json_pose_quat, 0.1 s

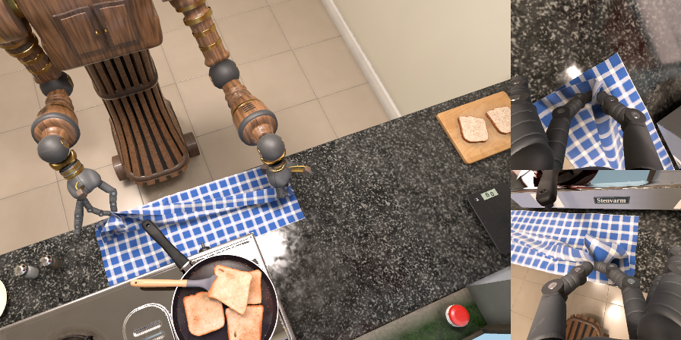R 546 -156 112, 66 27 -70, 26 -96 -12, 1, tips 0 -13 145, 23 100 131, 0 5 147, -23 96 135. L 661 373 69, 30 19 -93, 81 -57 14, 0, tips 0 10 146, 23 -97 134, 0 -7 148, -23 -97 134. Camera 976 56 1257, -32 20 -93, 37 93 7
{"right": {"position": [0.546, -0.156, 0.112], "rotation": [0.107, -0.917, -0.099, -0.371], "gripper": 0.001, "thumb": [0.000, -0.013, 0.145], "index": [0.023, 0.100, 0.131], "middle": [0.000, 0.005, 0.147], "ring": [-0.023, 0.096, 0.135]}, "left": {"position": [0.661, 0.373, 0.069], "rotation": [0.015, -0.868, -0.462, -0.182], "gripper": 0.000, "thumb": [0.000, 0.010, 0.146], "index": [0.023, -0.097, 0.134], "middle": [0.000, -0.007, 0.148], "ring": [-0.023, -0.097, 0.134]}}

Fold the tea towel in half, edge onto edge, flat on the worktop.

{"right": {"gripper": 0.000, "thumb": [0.000, -0.012, 0.145], "middle": [0.000, 0.004, 0.146], "ring": [-0.023, 0.101, 0.130]}, "left": {"position": [0.652, 0.376, 0.080], "rotation": [0.003, -0.865, -0.463, -0.191], "thumb": [0.000, -0.011, 0.135], "index": [0.023, -0.091, 0.139], "middle": [0.000, 0.024, 0.131], "ring": [-0.023, -0.091, 0.139]}}
